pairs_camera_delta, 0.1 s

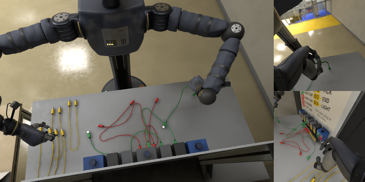R -395 182 807, 31 5 95, 73 63 -27, 14, tips 17 26 106, 18 68 107, 6 43 74, -10 40 66, -22 40 59. L 352 -26 967, 37 23 90, 36 85 -37, 0, tips 17 -38 107, 20 -49 107, 6 -45 63, -10 -43 56, -22 -41 51. Base. Camera 1108, 1 -41 -91

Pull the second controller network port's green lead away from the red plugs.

R: position x=+0 y=+0 z=+0 grip=+1 thumb thumb_x=+0 thumb_y=+0 thumb_z=+0 index index_x=-1 index_y=+1 index_z=+0 middle middle_x=+0 middle_y=+0 middle_z=+0 ring ring_x=+0 ring_y=+0 ring_z=+0 little little_x=+0 little_y=+0 little_z=+0 | L: position x=+26 y=+28 z=-11 rotation rx=+0.1 ry=+4.1 rz=+7.5 thumb thumb_x=+2 thumb_y=-9 thumb_z=-5 index index_x=+0 index_y=+7 index_z=-4 middle middle_x=+0 middle_y=+0 middle_z=+1 ring ring_x=+0 ring_y=+0 ring_z=+0 little little_x=+0 little_y=+0 little_z=+0 | base forward=+0 left=+0 turn_left=+0.0
